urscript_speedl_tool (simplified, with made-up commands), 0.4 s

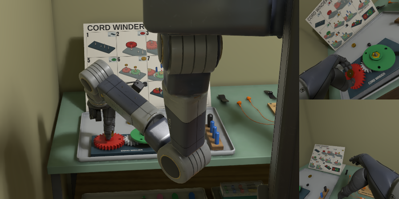R 361 410 1308, -65 72 26, -1 -35 94, 96, tips 15 -12 123, 21 106 124, 4 106 125, -13 107 122, -28 104 102. L -122 642 1255, 0 100 -1, 3 -1 -100, 28, tips 15 -26 124, 23 -69 125, 6 -69 125, -10 -41 57, -22 -42 52. Base. Camera 1499, 0 40 92, 100 1 0

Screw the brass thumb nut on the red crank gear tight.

right: speedl(in_tool([-0.001, 0.000, -0.001, 0.00, 0.00, 0.00]), a=5)
right: rq_move(0)
right: set_thumb([0.000, 0.000, 0.000])
right: set_index([0.000, 0.000, 0.000])
right: set_middle([0.000, 0.000, 0.000])
right: set_ring([0.000, 0.000, 0.000])
right: set_little([0.000, 0.000, 0.000])
left: speedl(in_tool([0.003, -0.002, -0.001, 0.00, 0.02, -1.94]), a=5)
left: rq_move(172)
left: set_thumb([0.000, 0.007, 0.000])
left: set_index([0.003, -0.004, 0.000])
left: set_middle([0.000, -0.003, 0.000])
left: set_ring([0.000, 0.001, 0.014])
left: set_little([-0.001, 0.002, 0.010])
set_base([0.000, 0.000, 0.000])
